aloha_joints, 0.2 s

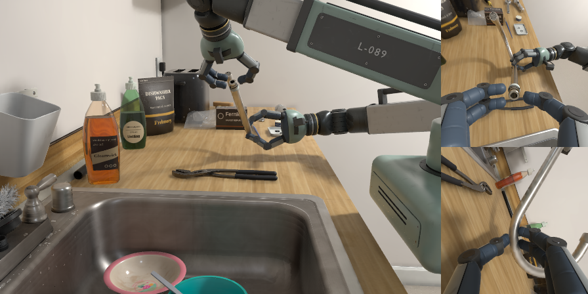R joints -44 77 245 93 -55 -84, 475 523 989, -17 98 -9, 29 13 95, 9, tips 0 -14 144, 12 13 146, -12 12 146. L joints 73 109 66 43 -104 20, 337 564 1128, 63 -20 -75, -20 -98 9, 24, tips 0 21 129, 12 -20 131, -12 -20 130. Torso joints 646. Camera -615 523 1227, 97 7 -25, 7 -100 1
[1.278, 1.897, 0.066, 0.751, -1.818, 0.349, 0.19, 0.000, 0.021, 0.129, 0.012, -0.020, 0.131, -0.012, -0.020, 0.130, -0.771, 1.352, 0.245, 1.617, -0.964, -1.467, 0.07, 0.000, -0.014, 0.144, 0.012, 0.013, 0.146, -0.012, 0.012, 0.146, 0.646]

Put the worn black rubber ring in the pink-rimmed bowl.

[1.268, 1.884, 0.064, 0.749, -1.801, 0.350, 0.21, 0.000, 0.022, 0.130, 0.012, -0.021, 0.131, -0.012, -0.021, 0.131, -0.771, 1.352, 0.245, 1.619, -0.964, -1.469, 0.00, 0.000, 0.016, 0.126, 0.012, -0.015, 0.130, -0.012, -0.014, 0.132, 0.646]
